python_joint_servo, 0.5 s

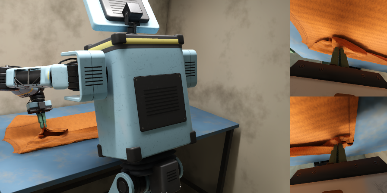R joints 99 42 -109 97 -72 86 -129, 351 -229 844, -57 1 -82, 0 -100 -1, 3. L joints 98 36 -100 81 105 -95 44, 433 237 866, -53 1 -85, -1 -100 -1, 4. Torso joints 465. Base. Camera -905 753 1437, 73 -63 -27, -64 -77 8
right.servo_j([1.720, 0.737, -1.894, 1.701, -1.257, 1.497, -2.245])
right.gripper.move(0.003)
left.servo_j([1.706, 0.635, -1.753, 1.417, 1.840, -1.657, 0.763])
left.gripper.move(0.004)
torso.move(0.465)
base.move(0.000, 0.000, 0.000)

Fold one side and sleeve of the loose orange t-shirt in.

right.servo_j([1.775, 0.801, -1.911, 1.858, -1.259, 1.479, -2.155])
right.gripper.move(0.001)
left.servo_j([1.781, 0.786, -1.708, 1.755, 1.907, -1.702, 0.964])
left.gripper.move(0.001)
